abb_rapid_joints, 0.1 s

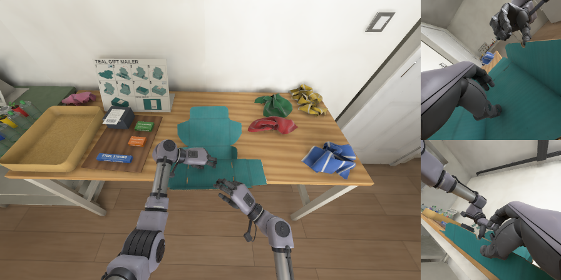R joints -7 -2 111 89 -49 -71, 481 -36 892, 52 73 -45, 38 27 88, 45, tips 15 16 125, 23 77 125, 5 76 125, -11 40 66, -27 38 59. L joints 38 -7 64 55 -87 -85, 614 13 850, 17 -41 -89, 4 91 -41, 44, tips 16 -18 124, 23 -77 125, 5 -76 125, -11 -40 66, -27 -38 60. Torso joints 582. Base. Head 0 52. Camera 236 0 1529, 62 0 -79, 0 -100 0
T_ROB_R: MoveAbsJ [-7.1,-1.6,111.5,88.7,-48.8,-71.3], vmax, fine, tool0;
T_ROB_R: g_MoveTo 45.1;
T_ROB_R: Set_thumb [14.8,16.4,124.5];
T_ROB_R: Set_index [23.2,76.6,125.3];
T_ROB_R: Set_middle [5.0,76.4,124.9];
T_ROB_R: Set_ring [-11.3,40.1,66.1];
T_ROB_R: Set_little [-27.0,37.6,59.2];
T_ROB_L: MoveAbsJ [38.4,-7.3,64.4,54.8,-86.8,-85.0], vmax, fine, tool0;
T_ROB_L: g_MoveTo 43.7;
T_ROB_L: Set_thumb [15.7,-17.8,123.7];
T_ROB_L: Set_index [23.2,-76.6,125.3];
T_ROB_L: Set_middle [5.0,-76.4,125.0];
T_ROB_L: Set_ring [-11.3,-40.2,66.4];
T_ROB_L: Set_little [-27.0,-37.6,60.1];
Set_torso [582.2];
Set_base [0.0,0.0,0.0];
Set_head [-0.1,52.0];

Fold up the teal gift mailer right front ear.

T_ROB_R: MoveAbsJ [-4.6,7.8,111.0,92.3,-51.0,-64.6], vmax, fine, tool0;
T_ROB_R: Set_thumb [14.4,16.8,124.5];
T_ROB_R: Set_index [23.1,77.1,124.6];
T_ROB_R: Set_ring [-11.3,40.2,66.8];
T_ROB_R: Set_little [-27.0,38.4,59.7];
T_ROB_L: MoveAbsJ [37.4,-7.1,64.2,55.4,-86.6,-85.0], vmax, fine, tool0;
T_ROB_L: g_MoveTo 57.4;
T_ROB_L: Set_thumb [21.8,-4.2,124.3];
T_ROB_L: Set_index [23.2,-76.2,125.5];
T_ROB_L: Set_middle [5.0,-76.0,125.3];
T_ROB_L: Set_ring [-11.3,-40.9,66.0];
T_ROB_L: Set_little [-27.1,-37.7,60.1];
